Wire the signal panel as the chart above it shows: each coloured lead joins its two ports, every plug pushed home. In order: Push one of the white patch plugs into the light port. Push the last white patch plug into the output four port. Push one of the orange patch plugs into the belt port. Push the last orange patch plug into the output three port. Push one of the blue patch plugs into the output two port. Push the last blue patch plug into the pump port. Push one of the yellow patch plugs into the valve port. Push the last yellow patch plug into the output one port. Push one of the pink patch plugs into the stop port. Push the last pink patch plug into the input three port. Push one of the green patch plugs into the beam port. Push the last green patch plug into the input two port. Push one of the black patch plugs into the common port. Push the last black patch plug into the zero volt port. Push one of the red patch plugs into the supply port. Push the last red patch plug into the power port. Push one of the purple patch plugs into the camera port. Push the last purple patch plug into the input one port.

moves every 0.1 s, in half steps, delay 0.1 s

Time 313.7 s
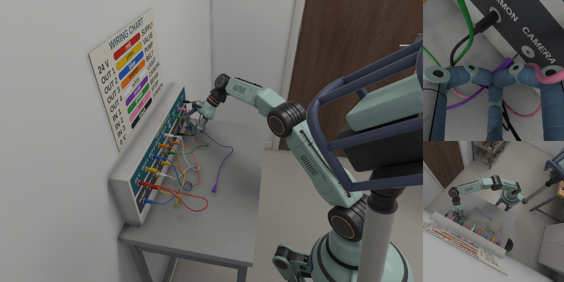C539 R475688504439576477481514597002t500491632i508504628m493507633e561636446

R501494507
R500496504i500501501m507493495
hold
hold
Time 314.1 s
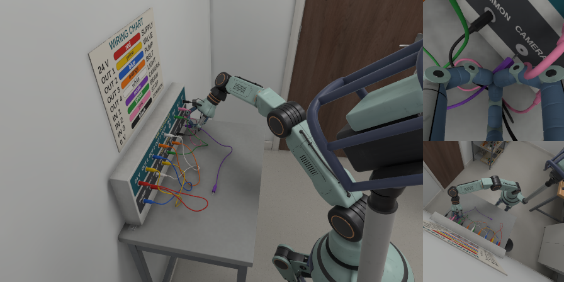C539 R475687505438575477481514597002t500491632i508504629m494507634e561637447

hold
R493496501500500496500
R488492503499500493500
R489500504498500495500
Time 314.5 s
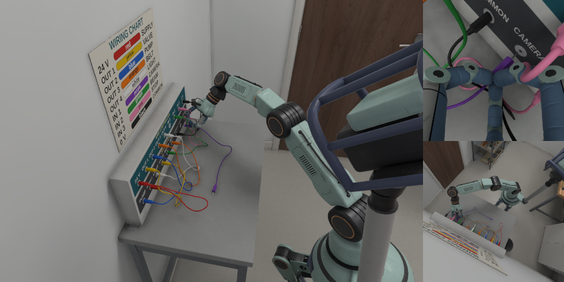C539 R474687505440577477481515597002t500491632i508504629m494507634e560640448

R495506502
R495508502
R495508502
R493504501
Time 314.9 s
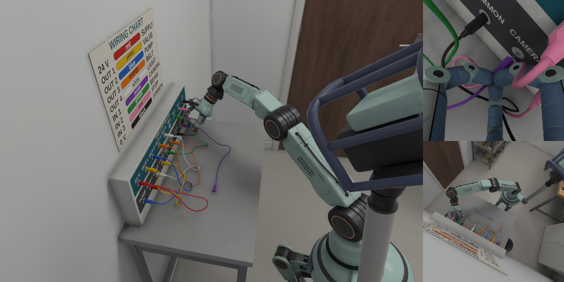C539 R473688506441577477482515597002t500491632i508504629m494507634e559642449

R493498501
R493498501
R493500501t500506496i498499499m508492493
R494500499t500507496m509492492
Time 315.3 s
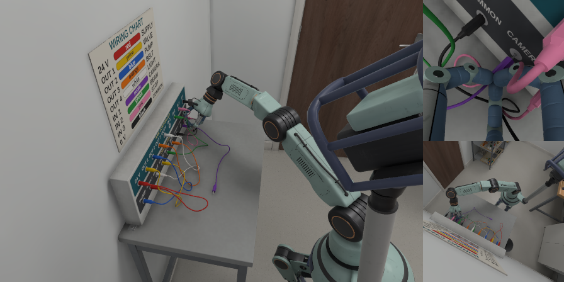C539 R472688506441577477482515597002t500491632i508504629m494507634e559644450

Ri497499499
hold
hold
R491500500502504505500
